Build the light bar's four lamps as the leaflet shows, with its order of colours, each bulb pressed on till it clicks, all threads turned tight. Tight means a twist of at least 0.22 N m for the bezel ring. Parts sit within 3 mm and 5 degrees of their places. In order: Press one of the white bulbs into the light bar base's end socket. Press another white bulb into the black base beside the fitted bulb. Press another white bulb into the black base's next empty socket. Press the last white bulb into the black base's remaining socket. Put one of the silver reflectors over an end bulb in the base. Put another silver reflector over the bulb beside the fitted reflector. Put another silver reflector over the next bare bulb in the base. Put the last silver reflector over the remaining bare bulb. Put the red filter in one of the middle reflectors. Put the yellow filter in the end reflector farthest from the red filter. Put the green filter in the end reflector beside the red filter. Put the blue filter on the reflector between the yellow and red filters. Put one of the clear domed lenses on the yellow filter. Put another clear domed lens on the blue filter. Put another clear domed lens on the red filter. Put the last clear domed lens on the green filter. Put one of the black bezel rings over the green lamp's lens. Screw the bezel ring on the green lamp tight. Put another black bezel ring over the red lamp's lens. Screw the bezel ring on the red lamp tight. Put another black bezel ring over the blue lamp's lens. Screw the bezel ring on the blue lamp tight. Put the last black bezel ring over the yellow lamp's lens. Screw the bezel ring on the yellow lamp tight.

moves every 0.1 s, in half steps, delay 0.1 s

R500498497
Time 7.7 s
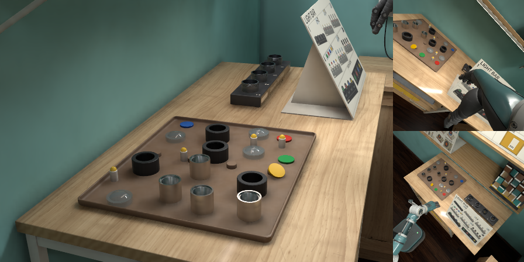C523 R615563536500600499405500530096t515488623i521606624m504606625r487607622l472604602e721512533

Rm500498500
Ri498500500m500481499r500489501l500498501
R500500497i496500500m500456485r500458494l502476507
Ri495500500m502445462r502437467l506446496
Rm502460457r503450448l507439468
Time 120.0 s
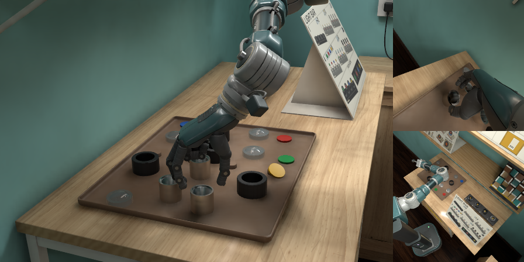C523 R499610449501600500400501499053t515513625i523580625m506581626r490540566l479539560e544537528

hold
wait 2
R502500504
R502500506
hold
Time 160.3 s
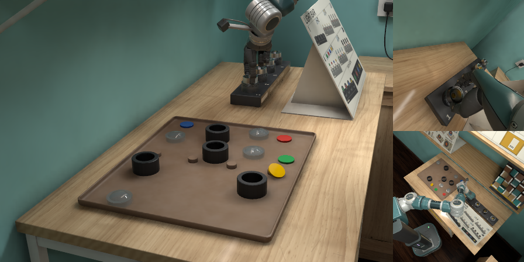C523 R536608598499600500498500600035t515521624i523572625m507570625r490543556l478541551e607518590

Rt500509498i500495499m500496499
Rt500501500i500501500m500500501
Rt500499500m500501500
Rt500499500i500502500m500502500
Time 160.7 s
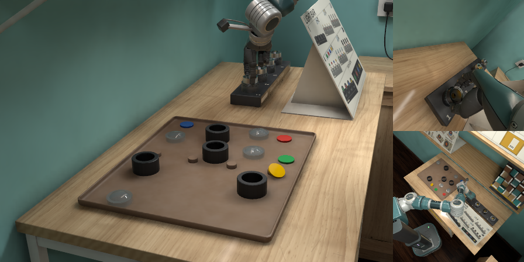C523 R536608598500600500498500600038t515519625i523573625m507570624r490543556l478541551e607519590

Rt500499500i500503500m500503501
Rt500498500i500503500m500504501
Rt500494500i500507500m500511502r500499504l500499502
Ri500505500m500513502l501498505
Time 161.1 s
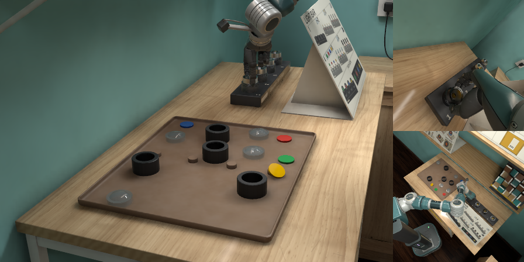C523 R536608598500600500498500600043t515516625i523577625m507572623r490543557l478541552e607519590

Rt500497500m500514502r500498507l500499504
Rm500505501
R503490497t500501500m500498500r500501503l500500502
R503476497r500500502
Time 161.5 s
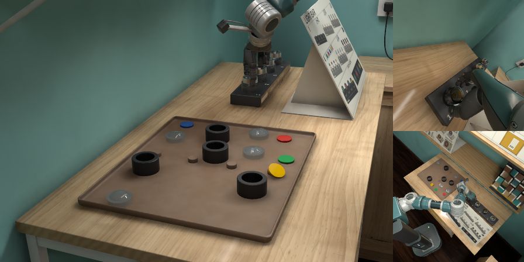C523 R536608598500600500498500600054t515513625i523580625m507583626r490541563l478540556e608519590

R501468497r500500502
R500466496r500499502l500500502
R500474496
R501486497
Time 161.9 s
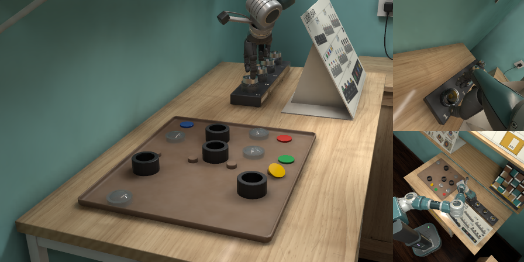C523 R536602597500600500498500600052t515513625i523580625m507581625r490541566l478540558e610516590

Rl501500501
hold
Rl501499501
Rt500499500i500502500m500499500
Rt500494501i499508502m499488495
Rt500485501i496517501m498471479
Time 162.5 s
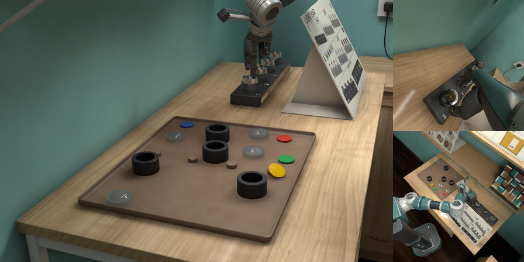C523 R536601598500600500498500600054t515512625i523583626m506577624r490540566l479539560e610516590

Rt500479499i494520499m499466460
Rt500481498i493516497m501478458
Rm501492476
Rm501497491
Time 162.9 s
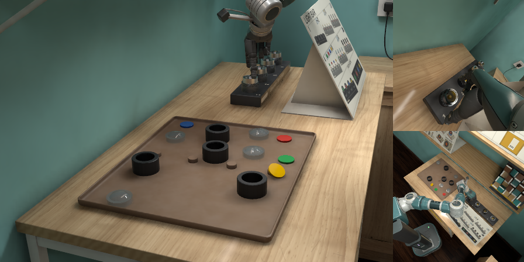C523 R536601598500600500498500600070t515489623i516604624m506544579r490540566l479539560e610516590

Rm500500495
hold
hold
hold
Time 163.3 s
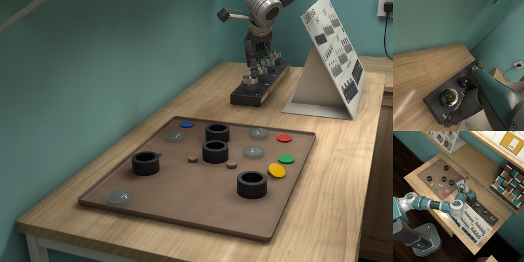C523 R536601598500600500498500600071t515488623i515604624m506544574r490540566l479539560e610516590

hold
R497488482500494500500t500510501i500495501
R490478463500486500500t500515501i500489501
R483484435502482499500t500514499i500488501
R479498416502482499500t500511494i500492499
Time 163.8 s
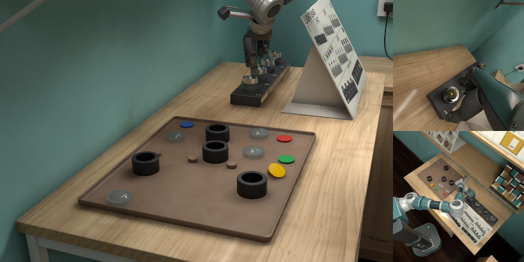C523 R534599591500600500491500600051t515502624i515593626m506544574r490540566l479539560e609515590

R473510403500484500500t501511487i500491490e450518489
R471518399500484500500t501511484i500490484e442524486
R478522398500482500500t500504491i501490484
R487524399500482500500t500504494i500497492
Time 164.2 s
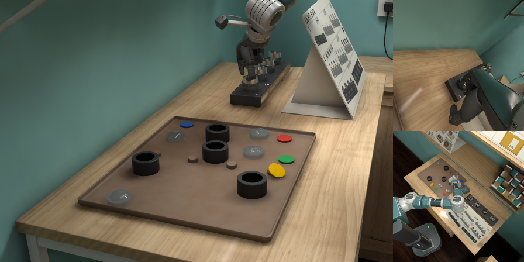C523 R528602571500600500478500598032t516515609i516579611m506544574r490540566l479539560e598518587

R504526398500482500500t499500500i499501501
R520526400500482500500t500504499i500498501m500500499r500500499l500500499
R538526407500484500500t500501499i501498498m501500500r500500501l500501500
R551526412500484500500t500502500i500498499r501500500l500500499e464514483
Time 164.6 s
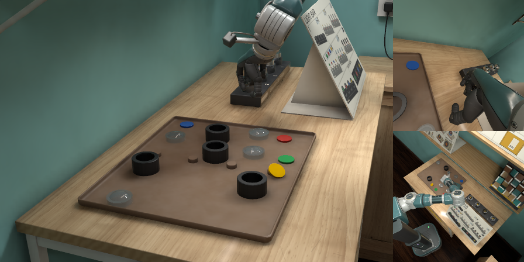C523 R532608550500600501466499594028t516517607i516577609m506544574r490540566l479539559e587520583

R559528415500484500500t500505499i500496499m500500498r500500498l500500498
R558530418498482501500t500501500i500501500m499500500r499500500l501500500
R555534426499482498500t500498499i500501498r500500501l500500501
R549538433499484498500i500502499m500500502
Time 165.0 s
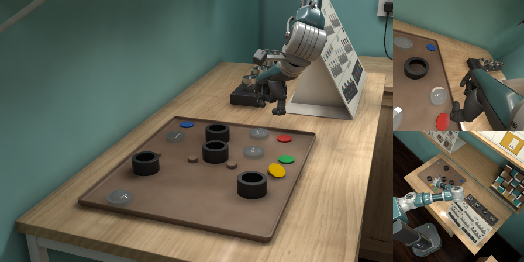C523 R544614534500600500455499589026t516519607i516577608m506544573r490540566l479539559e578523577

R536538452499488498500
R520534472500490500500
R510520489
R505508496
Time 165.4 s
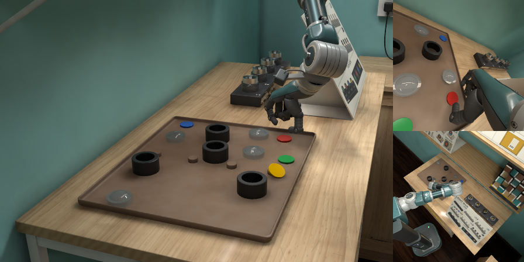C523 R549621527500600501449499586029t516517607i516577608m506544575r490540566l478539559e570525571

hold
hold
R502498499
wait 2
R503498501
hold
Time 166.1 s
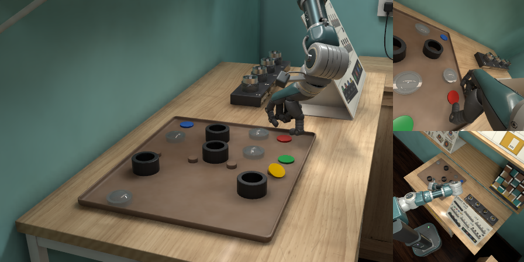C523 R549621527500600500449500586029t516517607i516577608m506544575r490540566l478539559e570525571

hold
hold
R503506497
R504514494
